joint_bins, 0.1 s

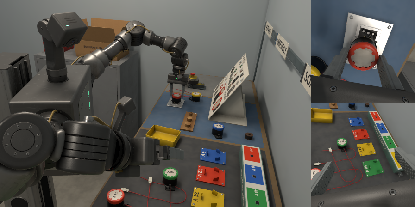R joints 74 105 -24 130 -56 41 -98, 350 -393 289, 58 61 -54, 81 -45 37, 110. L joints 127 44 -140 82 -70 28 -167, 555 477 53, 0 0 -100, -95 33 0, 53. Torso joints 594. Base. Camera 301 -847 633, 9 90 -43, 100 -8 4

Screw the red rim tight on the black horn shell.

128 128 128 128 128 128 128 255 128 128 128 129 128 127 129 154 128 128 128 128
